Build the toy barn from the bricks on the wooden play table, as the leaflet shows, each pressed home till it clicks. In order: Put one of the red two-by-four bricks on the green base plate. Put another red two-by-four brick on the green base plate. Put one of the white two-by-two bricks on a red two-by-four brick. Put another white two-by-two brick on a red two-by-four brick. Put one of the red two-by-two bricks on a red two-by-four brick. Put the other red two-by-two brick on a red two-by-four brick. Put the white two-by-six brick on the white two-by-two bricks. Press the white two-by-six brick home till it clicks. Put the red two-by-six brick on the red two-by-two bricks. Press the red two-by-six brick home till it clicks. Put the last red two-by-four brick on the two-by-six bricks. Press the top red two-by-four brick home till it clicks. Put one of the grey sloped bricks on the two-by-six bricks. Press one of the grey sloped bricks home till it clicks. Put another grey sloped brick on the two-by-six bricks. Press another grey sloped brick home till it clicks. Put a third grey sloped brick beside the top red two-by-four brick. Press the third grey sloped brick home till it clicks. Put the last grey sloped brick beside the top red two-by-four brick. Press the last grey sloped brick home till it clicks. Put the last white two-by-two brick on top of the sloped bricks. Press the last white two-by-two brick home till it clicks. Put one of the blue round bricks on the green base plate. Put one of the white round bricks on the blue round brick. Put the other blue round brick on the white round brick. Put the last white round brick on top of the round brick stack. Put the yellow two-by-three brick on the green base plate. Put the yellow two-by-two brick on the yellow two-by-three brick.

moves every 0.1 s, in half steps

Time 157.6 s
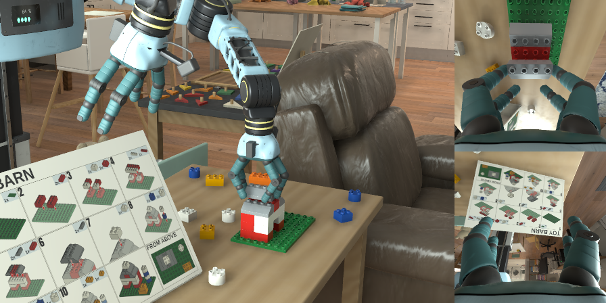C517 R467558496464592517459500409112t519434631i519566631m481566631r481434631e411502504 L521625587500600500591500458058t519536631i519462631m481478629r481522629e492540652

L500508504t500488498i500520497m500505499r500495499
L498508504t500492499i500515498m500494502r500506502
L498506502t500495500i500511499m500489503r500511503
L498506502t500496500i500508499m500488502r500512502
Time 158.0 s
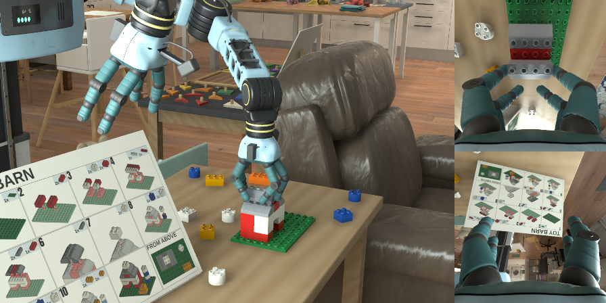C517 R467558496464592517459500409112t519434631i519566631m481566631r481434631e411502504 L521626587499600500591501458058t519537631i519462631m481481628r481519628e492541652

L498506502t500497500i500506500m500490502r500510502
L498508502t500496500m500494501r500506501
L498510502t500493500i500511499m500502500r500499500
L498510502t500489499i500518498m500510498r500490498
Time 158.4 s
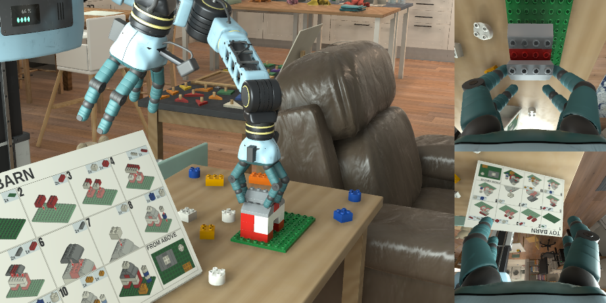C517 R467558496465592517459500409112t519434631i519566631m481566631r481434631e411502504 L521628587499600500591501458059t519537631i519462631m481471631r481529631e491542651

Lt500485498i500523496m500515496r500485496
Lt500486498i500521496m500511497r500489497
Lt500490499i500517498m500501500r500499500
Lt500493500i500512499m500493502r500507502
